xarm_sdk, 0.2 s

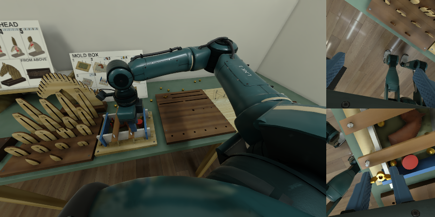R 387 -87 103, 0 -1 -100, 89 -46 1, 30. L 438 325 298, 0 0 -100, 0 -100 0, 110. Base. Head -31 43. Camera 100 -43 440, 62 -38 -68, -52 -85 0
right.set_servo_cartesian([387.2, -87.4, 103.2, 179.7, 0.2, 62.9])
right.set_gripper_position(235)
left.set_servo_cartesian([438.1, 324.8, 297.5, -179.9, 0.0, 0.1])
left.set_gripper_position(850)
base.move(0.0, 0.0, 0.0)
head.move(-31.5, 43.0)

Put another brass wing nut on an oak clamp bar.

right.set_servo_cartesian([397.5, -30.4, 108.2, 179.7, 0.2, 73.4])
right.set_gripper_position(2)
left.set_servo_cartesian([438.0, 324.7, 297.7, -180.0, 0.0, 0.1])
base.move(-0.1, 0.0, 0.0)
head.move(-31.4, 43.0)
